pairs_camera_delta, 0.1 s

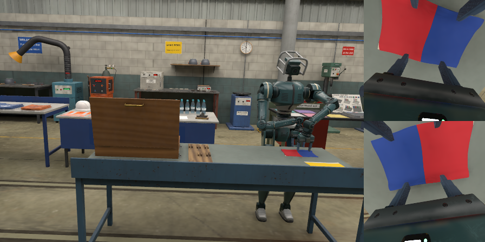R 955 202 2231, -3 100 8, -100 -3 0, 78. L 952 224 2121, -3 94 33, 100 4 0, 78. Base. Camera 663, 3 -98 -20

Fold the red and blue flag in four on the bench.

R: position x=-1 y=+3 z=+0 rotation rx=-0.2 ry=+0.0 rz=-0.1 | L: position x=+0 y=+2 z=+0 rotation rx=+0.0 ry=-0.1 rz=+0.0 | base forward=+0 left=+0 turn_left=+0.0
